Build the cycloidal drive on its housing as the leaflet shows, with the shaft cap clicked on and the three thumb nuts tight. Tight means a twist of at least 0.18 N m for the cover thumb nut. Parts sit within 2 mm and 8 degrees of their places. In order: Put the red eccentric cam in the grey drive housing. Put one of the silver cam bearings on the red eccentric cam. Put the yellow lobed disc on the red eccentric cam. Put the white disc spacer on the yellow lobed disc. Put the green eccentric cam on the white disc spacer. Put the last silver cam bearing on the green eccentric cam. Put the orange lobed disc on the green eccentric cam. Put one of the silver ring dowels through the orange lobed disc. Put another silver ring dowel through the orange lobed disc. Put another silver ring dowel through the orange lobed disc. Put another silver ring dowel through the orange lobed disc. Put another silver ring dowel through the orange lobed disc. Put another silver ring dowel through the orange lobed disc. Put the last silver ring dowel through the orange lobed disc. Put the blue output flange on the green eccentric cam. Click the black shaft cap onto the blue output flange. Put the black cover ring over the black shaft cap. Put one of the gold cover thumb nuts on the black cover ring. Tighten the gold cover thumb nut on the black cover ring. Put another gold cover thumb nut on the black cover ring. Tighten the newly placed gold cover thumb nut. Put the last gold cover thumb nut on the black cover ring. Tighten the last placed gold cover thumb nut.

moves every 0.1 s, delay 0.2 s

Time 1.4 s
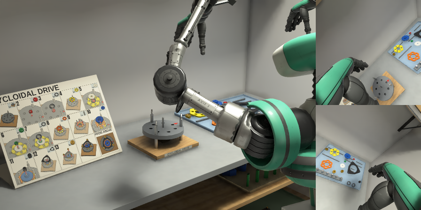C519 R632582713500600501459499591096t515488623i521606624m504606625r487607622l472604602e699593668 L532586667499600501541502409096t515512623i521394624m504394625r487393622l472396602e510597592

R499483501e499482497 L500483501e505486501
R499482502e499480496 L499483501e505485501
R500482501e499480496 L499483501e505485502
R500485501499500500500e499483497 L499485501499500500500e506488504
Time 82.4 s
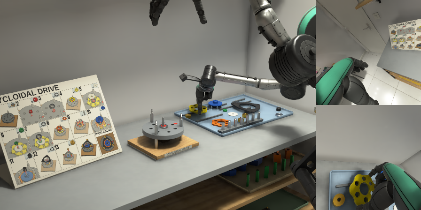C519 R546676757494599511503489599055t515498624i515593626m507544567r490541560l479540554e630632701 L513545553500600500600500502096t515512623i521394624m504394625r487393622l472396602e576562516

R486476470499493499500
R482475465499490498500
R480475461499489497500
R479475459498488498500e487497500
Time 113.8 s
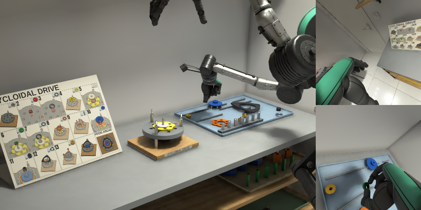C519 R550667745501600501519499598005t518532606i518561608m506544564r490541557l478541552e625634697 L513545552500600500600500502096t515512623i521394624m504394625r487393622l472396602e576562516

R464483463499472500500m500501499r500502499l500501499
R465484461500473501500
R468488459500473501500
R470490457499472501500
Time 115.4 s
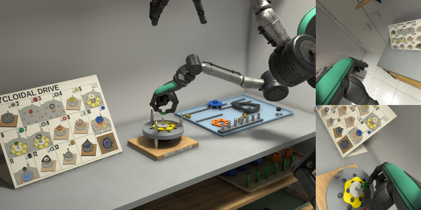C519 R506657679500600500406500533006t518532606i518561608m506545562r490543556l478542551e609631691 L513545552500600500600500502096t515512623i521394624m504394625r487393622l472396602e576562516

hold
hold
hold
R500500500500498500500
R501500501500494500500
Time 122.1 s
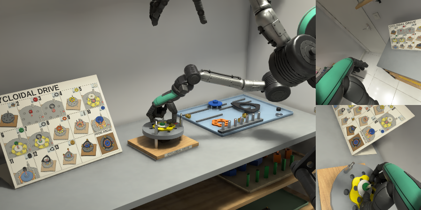C519 R505664679500600500402500518021t517521606i517572608m506543574r490541565l478540558e610631693 L513545552500600500600500502096t515512623i521394624m504394625r487393622l472396602e576562516

R521475517500512500500
R530482524500517500500
R535490528499519500500
R537496531500519499500
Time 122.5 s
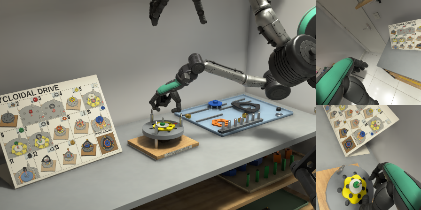C519 R511654684500600500405500530026t517518606i516575608m506543574r490540566l479540559e615631696 L513545552500600500600500502096t515512623i521394624m504394625r487393622l472396602e576562516

R537500531500520499500
R537501530500520499500
R537501531500519499500
R537501531500519499500
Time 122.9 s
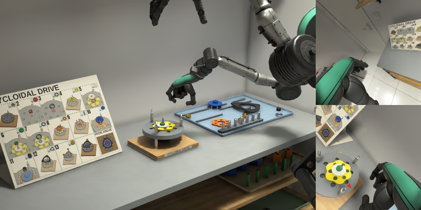C519 R527652697499600500417500556026t517518606i516575608m506543574r490540566l479540559e628633699 L513545552500600500600500502096t515512623i521394624m504394625r487393622l472396602e576562516

R537502531500520499500
R537502531500520499500
R538502530500520499500
R538503529500520499500e525501497
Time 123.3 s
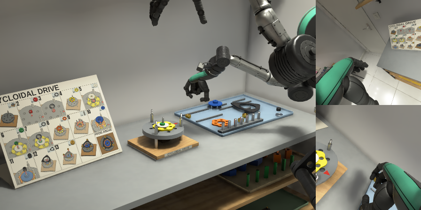C519 R543653710500600499437500577026t517518606i516575608m506543574r490540566l479540559e639634699 L513545552500600500600500502096t515512623i521394624m504394625r487393622l472396602e576562516

R539505528500520499500e525501496
R540506527500520499500e525502493
R540507526500520500500
R541509524501520500500
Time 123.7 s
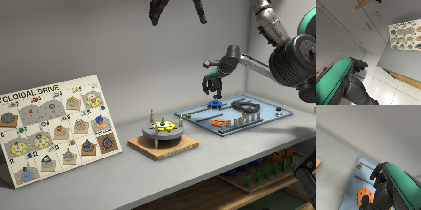C519 R559654722500600499461500592026t517518606i516575608m506543574r490540566l479540559e650635696 L513545552500600500600500502096t515512623i521394624m504394625r487393622l472396602e576562516

R542511522501520499500
R543513520500520499500
R543514518500520499500e522500485
R543514517500519499500
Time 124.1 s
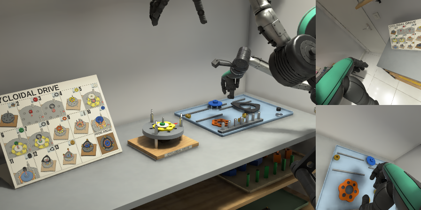C519 R576658732499600500489500599026t517518606i516575608m506543574r490540566l479540559e660637690 L513545552500600500600500502096t515512623i521394624m504394625r487393622l472396602e576562516

R542514517500519499500
R542515516500520500500
R543515516500520500500e514500484
R543515516500519499500e513499487
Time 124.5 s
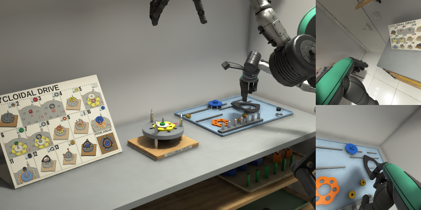C519 R595664739500600500518500598026t517518606i516575608m506543574r490540566l479540559e668637682 L513545552500600500600500502096t515512623i521394624m504394625r487393622l472396602e576562516

R542515516500519499500e515494495
R542515517500519500500e516492499
R541515517500519500500e516489503
R540516515500520500500e513492502
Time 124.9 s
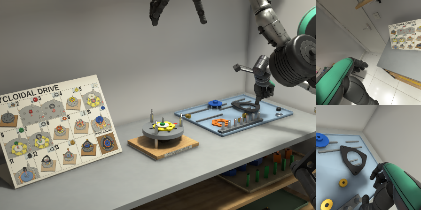C519 R613670746500600500545500589026t517518606i516575608m506543574r490540566l479540559e674635679 L513545552500600500600500502096t515512623i521394624m504394625r487393622l472396602e576562516

R536516514500519500500e510492504
R532518512500516499500e508493504
R523517510500511499500e504496502
R514518505500506500500e501500499
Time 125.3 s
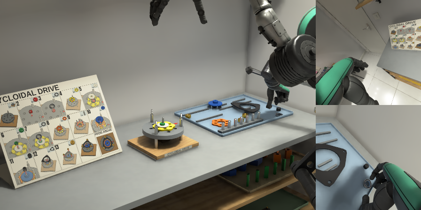C519 R630677752500600500568500573026t517518606i516575608m506543574r490540566l479540559e679631680 L513545552500600500600500502096t515512623i521394624m504394625r487393622l472396602e576562516

R506513502
hold
hold
hold
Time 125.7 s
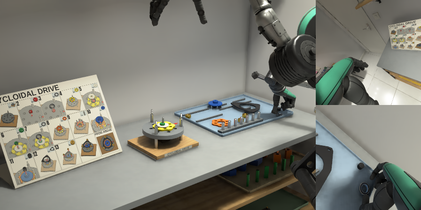C519 R635683754500600500574500567026t517518606i516575608m506543574r490540566l479540559e680631680 L513545552500600500600500502096t515512623i521394624m504394625r487393622l472396602e576562517

hold
R500500500
R500502499
R499504499
R499504499
R499503500
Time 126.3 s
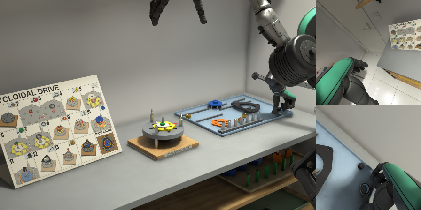C519 R635684754500600500574500567026t517518606i516575608m506543574r490540566l479540559e679632679 L513545552500600500600500502096t515512623i521394624m504394625r487393622l472396602e576562517

R500503500
R500504500
R500504500
R500503500
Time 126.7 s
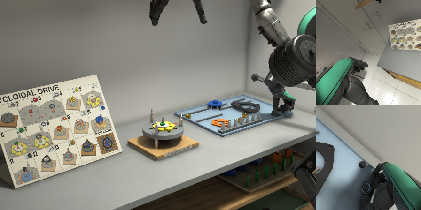C519 R634686754500600500574500567026t517518606i516575608m506543574r490540566l479540559e679632679 L513545552500600500600500502096t515512623i521394624m504394625r487393622l472396602e576562517

R500502500
R500502500
R500502500
R500502500
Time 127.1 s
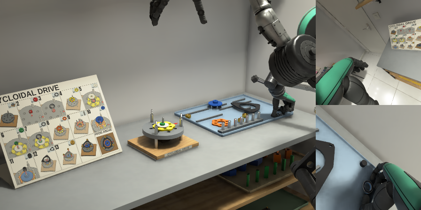C519 R634687754500600500574500567026t517518606i516575608m506543574r490540566l479540559e679632679 L513545552500600500600500502096t515512623i521394624m504394625r487393622l472396602e576562517

R500502500
R500500500i500501500
hold
hold
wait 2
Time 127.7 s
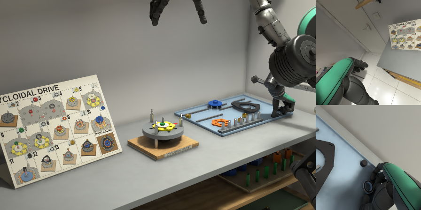C519 R634687754500600500574500567026t517518606i516575607m506543574r490540566l479540559e679632679 L513545552500600500600500502096t515512623i521394624m504394625r487393622l472396602e576562516

hold
R500499500t500504500i500497501
R500498500t500505500i500495501
hold
Ri501495500
Ri501494500
hold
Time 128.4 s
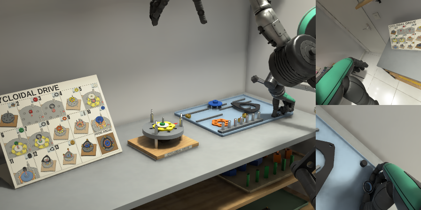C519 R634687754500600500574500567019t517523606i517570608m506543574r490540566l479540559e679632679 L513545552500600500600500502096t515512623i521394624m504394625r487393622l472396602e576562517

Rt501503500i501495500
Rt500501500i500499499
Rt500503499i500497498m500500498r500501498l500500498
Rt500504498i500496497m500500497r500500497
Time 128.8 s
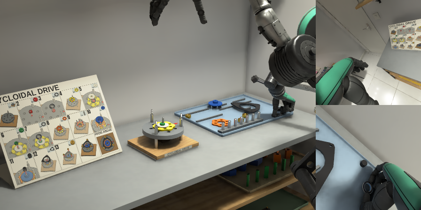C519 R634687754500600500574500567016t517523607i518566609m506543574r490540566l479540559e679632679 L513545552500600500600500502096t515512623i521394624m504394625r487393622l472396602e576562517

R500499501i501495498m500500497l501500497
R499492500m500500497r500500497
R497484499t500503499i501494498m500500497r500500497l501501498
R490478496500497500500m500500497l500500498
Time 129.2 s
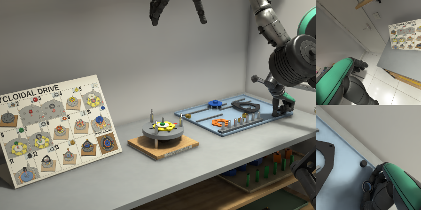C519 R634686754500600500574500567015t517525606i517567608m506543571r490540563l479540556e679632679 L513545552500600500600500502096t515512623i521394624m504394625r487393622l472396602e576562517

R480476492500494500500t500503499m500500497r500500497l500500498
R468476487500489499500
R459477484500485499500t500504498m500500497r500501497l500501498e493498514
R454479482500483500500e491498517
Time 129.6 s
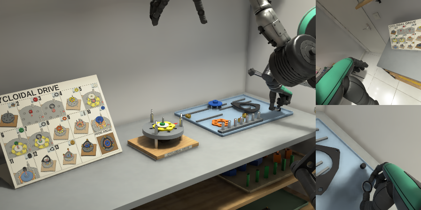C519 R626676751500600500568500574015t517525607i517566608m506543567r490540560l479540554e678632681 L513545552500600500600500502096t515512623i521394624m504394625r487393622l472396602e576562517

R452482481499483500500e487500517
R452483481499483500500m500501498r499501498l500501498e483502518
R452483481500483501500e480501519
R452483481500483500500e478501519
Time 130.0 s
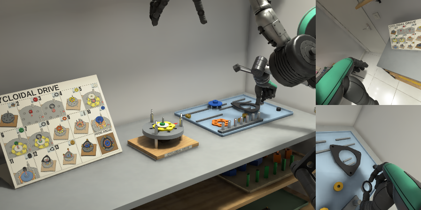C519 R606668743501600500547500588015t517525607i517566608m506544565r490541558l479541552e672632689 L513544552500600500600500502096t515512623i521394624m504394625r487393622l472396602e576562516

R452482481500483500500m500501499r500502499e474500519
R452483481499483500500e472499519
R452484480499483501500e470499518
R453485479500483501500e469498516
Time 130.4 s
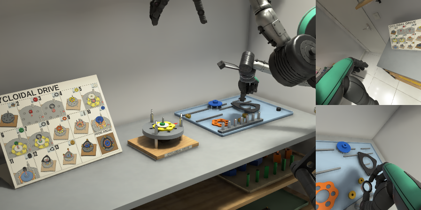C519 R585661735501600500523500597016t517525607i517566608m506545563r490543556l478542551e661632697 L513545552500600500600500502096t515512623i521394624m504394625r487393622l472396602e576562517

R453487477500482501500
R453489475500482500500
R454491472499483500500
R455492470499483501500
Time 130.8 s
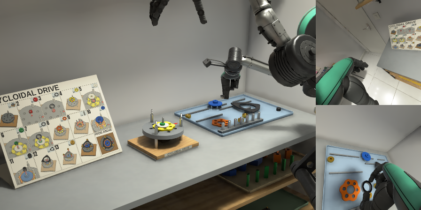C519 R565655725501600501498499600016t517525607i517566608m506545563r490543556l478542551e647631704 L513545552500600500600500502096t515512623i521394624m504394625r487393622l472396602e576562517

R456495468499483501500
R458497467500483501500
R458498465500483501500e469497497
R458498464499482501500
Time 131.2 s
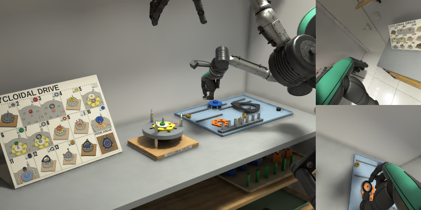C519 R546653712501600501473500596016t517525607i517566608m506545563r490543556l478542551e632630704 L513545552500600500600500502096t515512623i521394624m504394625r487393622l472396602e576562517

R458498464499482501500t498504498
R459500464499483501500
R458499465499483501500
R458500465499483501500
